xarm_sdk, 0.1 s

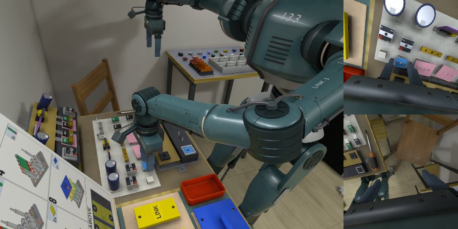R 333 -395 217, 0 0 -100, 0 -100 0, 110. L 480 50 32, 0 0 -100, 10 -100 0, 37. Base. Camera 609 520 534, -32 -76 -56, -94 35 6
right.set_servo_cartesian([333.1, -394.6, 216.6, -180.0, 0.0, 0.0])
right.set_gripper_position(850)
left.set_servo_cartesian([479.8, 50.2, 32.2, -179.8, 0.1, 5.6])
left.set_gripper_position(286)
base.move(0.0, 0.0, 0.0)

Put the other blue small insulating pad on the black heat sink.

right.set_servo_cartesian([333.2, -394.6, 216.6, -180.0, 0.0, 0.0])
left.set_servo_cartesian([479.7, 49.2, 29.2, -179.8, 0.0, 5.6])
base.move(-0.2, -0.1, 0.0)
